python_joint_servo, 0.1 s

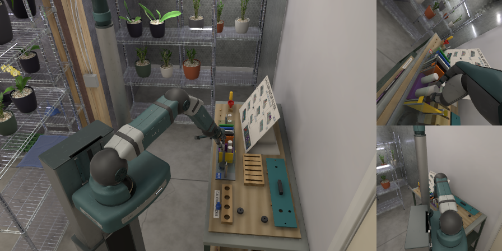R joints -91 74 73 -10 -23, 42 685 117, 23 12 -96, -34 94 4, 10, tips 15 29 124, 15 64 125, 7 44 66. Torso joints 880. Base. Camera 678 -343 1236, -50 59 -63, 78 63 -3
arm.servo_j([-1.596, 1.300, 1.281, -0.166, -0.404])
arm.gripper.move(0.010)
arm.move_thumb(0.015, 0.029, 0.124)
arm.move_index(0.015, 0.064, 0.125)
arm.move_middle(0.007, 0.044, 0.066)
torso.move(0.880)
base.move(0.000, 0.000, 0.000)

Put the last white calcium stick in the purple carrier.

arm.servo_j([-1.596, 1.306, 1.275, -0.167, -0.404])
arm.gripper.move(0.000)
arm.move_thumb(0.016, 0.034, 0.123)
arm.move_index(0.016, 0.060, 0.124)
